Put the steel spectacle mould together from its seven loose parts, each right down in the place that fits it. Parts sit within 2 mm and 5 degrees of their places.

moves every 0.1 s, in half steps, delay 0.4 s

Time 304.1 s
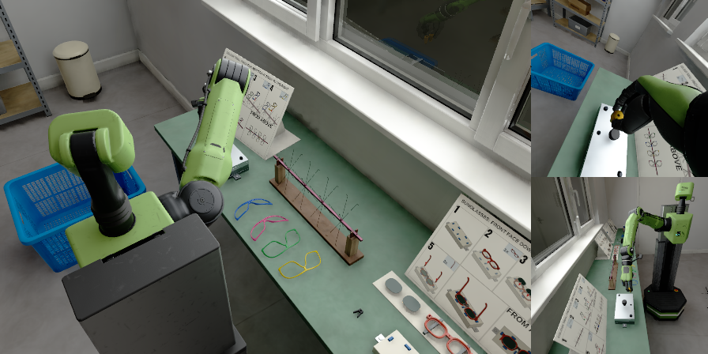C544 R434736568490599496462500593015t515532624i524561625m506562625r490543556e467646492

R500522500e500522500
R500538500e500538500
R500550500e498548501
R500560500t504522492e495552504
R500556500e495550504
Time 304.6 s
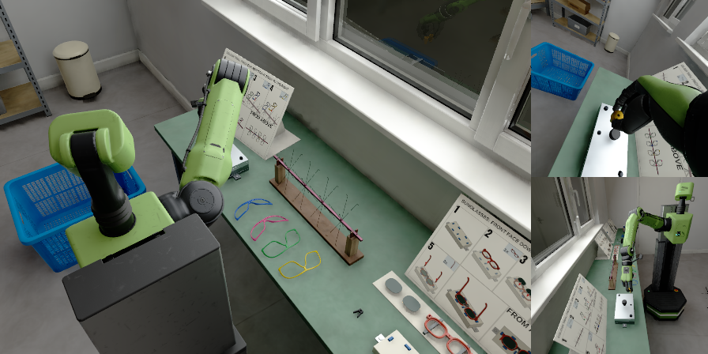C544 R434737568490599496462500593015t515532624i524561625m506562625r490543556e467646492

R498548501e498548501
R498544501e500546500
R498546501e498546501
R500544500e500546500
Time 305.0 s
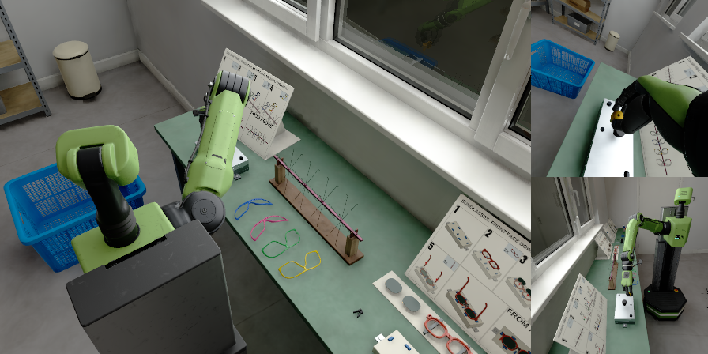C544 R434747568491599496463500593015t515532624i524561625m506562625r490543556e467656492

R500532500e503540498
R500516500e503522498
hold
hold
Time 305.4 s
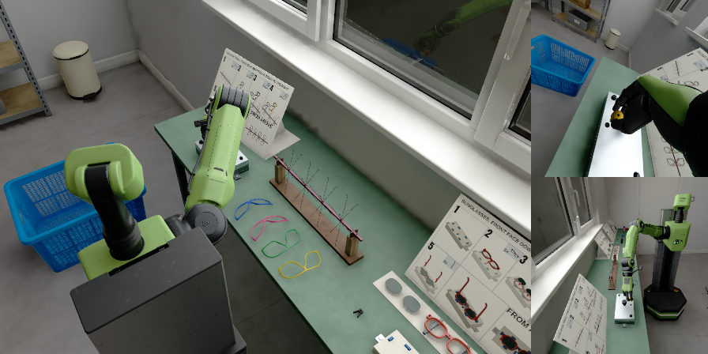C544 R434757568491600496463500593015t515532624i524561625m506562625r490543556e467666493

hold
hold
hold
R500500500
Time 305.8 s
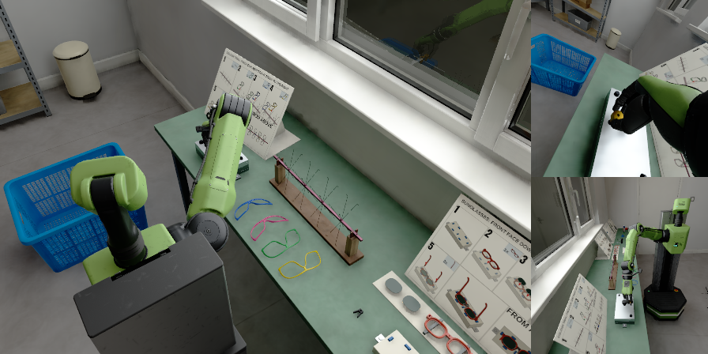C544 R434761568490599496462500593015t515532624i524561625m506562625r490543556e467671492

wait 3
R500506500502500499500
R502510499
R502508499500500497500
R500504500
R500508500500502500500
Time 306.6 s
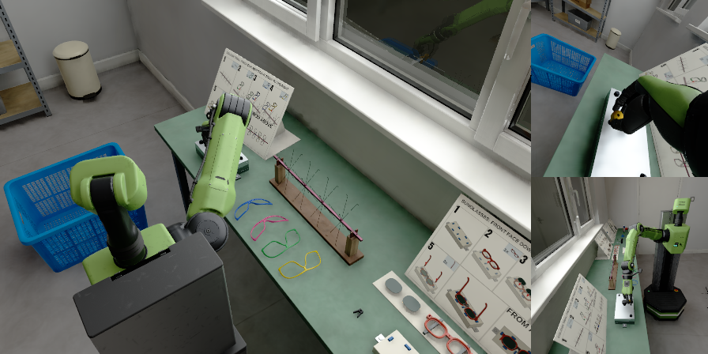C544 R434761568490599496462500593015t515532624i524561625m506562625r490543556e467671492

R500516500500506500500
R500520500500508500500
R499522498500508500500
R499522498500506500500
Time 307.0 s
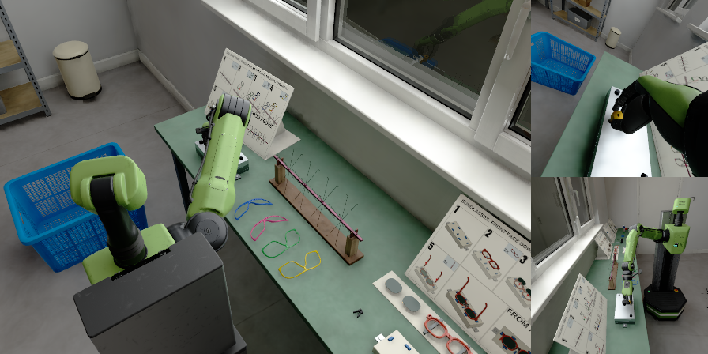C544 R434763568492600496462500593015t515532624i524561625m506562625r490543556e467672493

R500518500500506500500
Rt502522492i497487495
hold
hold
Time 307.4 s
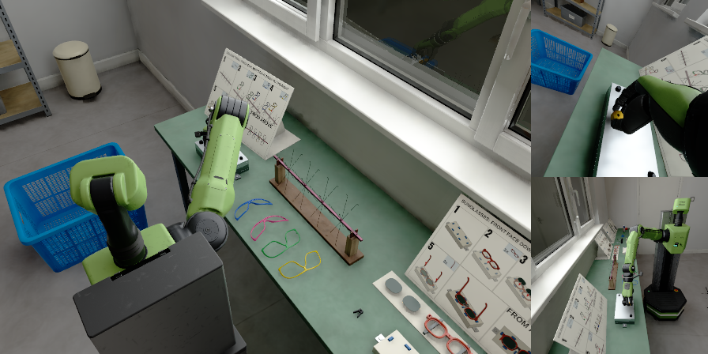C544 R434767568491600497467500594015t516532624i524561625m506562625r490543556e465673493

hold
Rt501517494i498490497m500493497
Rt500506498i499497499m500497499
R500502500t500499500i500501500m500501500
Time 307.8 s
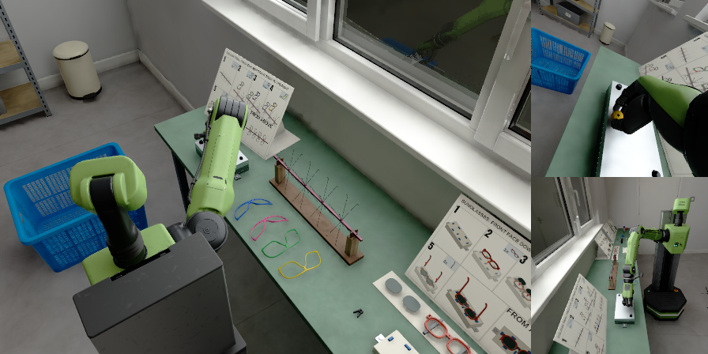C544 R434769568491600497469500595015t516532624i524561625m506562625r490543556e464674494

Rt500498500i500502500m500502500
Rt500497500i500503500m500504500
Rt500497500i500504500m500505501
Rt500492500i500509500m500511501r500498504
Rt500494500i500507500m501512501r500499505
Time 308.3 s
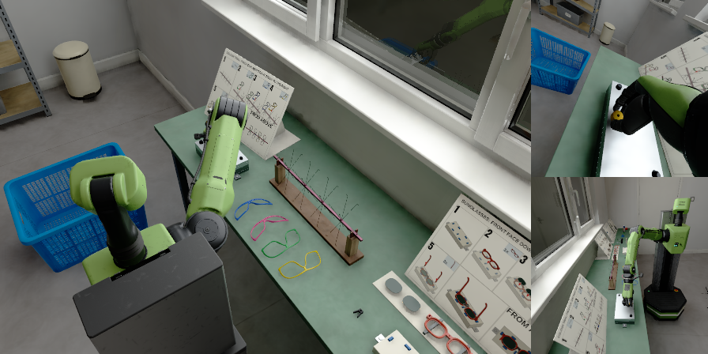C544 R434769568491600497469500595018t516530625i524562625m506562625r490543556e464675494

Rm501511501r500499505
Rm501508501r500499506
hold
Rr500499504
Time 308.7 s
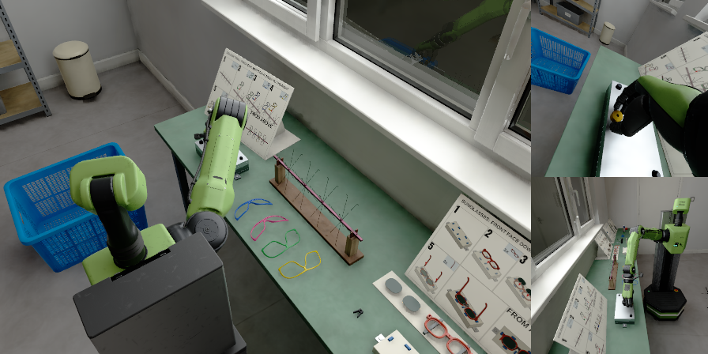C544 R434769568491600497469500595030t516524625i524569625m506568625r490542558e464675494

Rt499500500m500503501
Rm500502501
Rm500501501
R499496498500498500500
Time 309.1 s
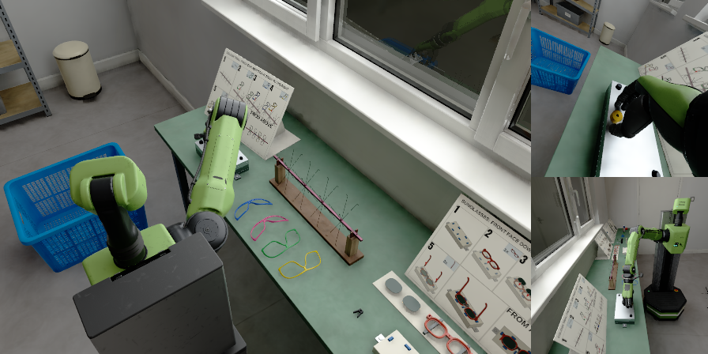C544 R434769568491600497469500595037t516522625i524572625m507575625r490541565e464675494

R494474499503492500500m500500501
R487446500508486501500m500499500
R473424501518486504500m500497500
R462418497526490505500m500497499
R457418493531492507500
R459422489529494505500
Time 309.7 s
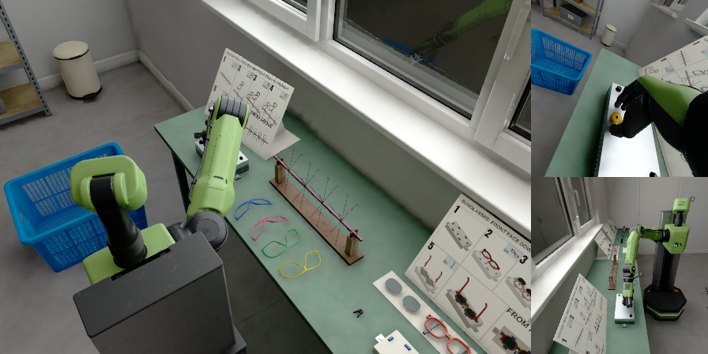C544 R433766569491600498466498594037t515522625i524572625m507575626r490540566e465673494

R465430487526496505500
R472442487522498506500
R480454488518498504500
R487466490511498501500
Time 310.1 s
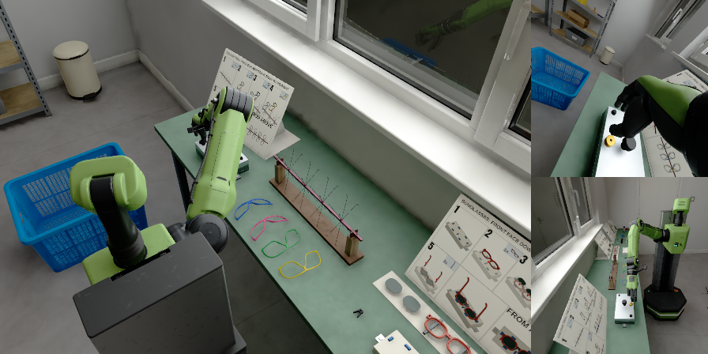C544 R426749569487598516459480589036t515522625i524572625m507572625r490540566e469664489

R494482495506498501500
hold
hold
hold
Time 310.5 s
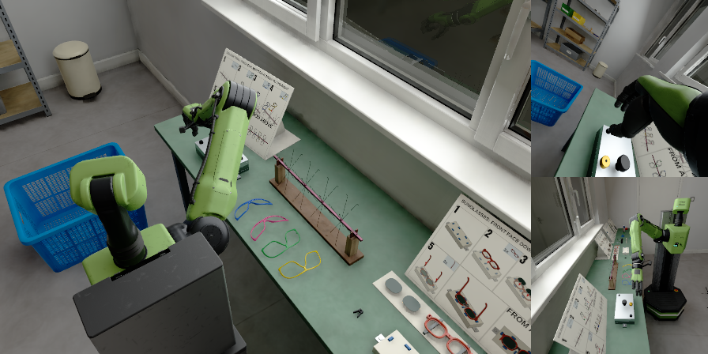C544 R420738567485594531459466584036t515522625i524572625m507572625r490540566e471657485

hold
hold
hold
hold
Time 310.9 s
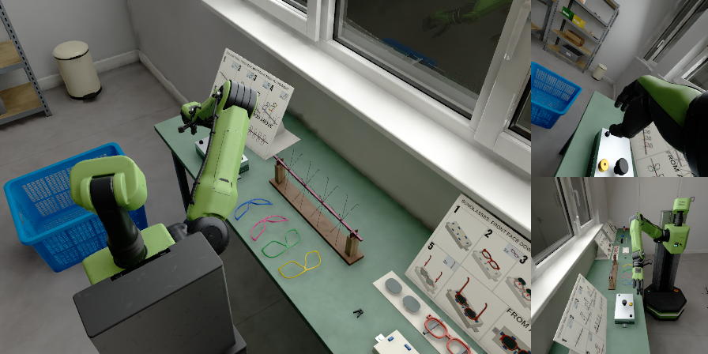C544 R420737567484594532458465584036t515522625i524572625m507572625r490540566e471656484

hold
hold
hold
hold
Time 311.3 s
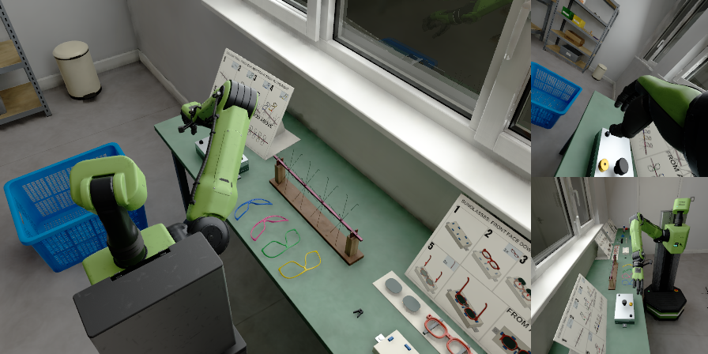C544 R420737567484594532458465584036t515522625i524572625m507572625r490540566e471656484

done
